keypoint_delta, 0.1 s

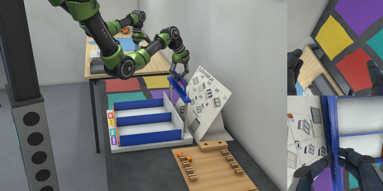R 170 523 1383, -8 100 -2, -98 -9 -18, 0, tips 0 -8 145, 12 9 146, -12 9 146. L -6 501 1876, 34 87 37, -58 50 -64, 126, tips 0 75 145, 12 -74 147, -12 -74 147. Base. Camera 795, -1 41 91, 100 2 0

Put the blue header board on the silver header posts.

R499503500505500500497499498t500519490i500482491m500481490 L500500500 B500500500
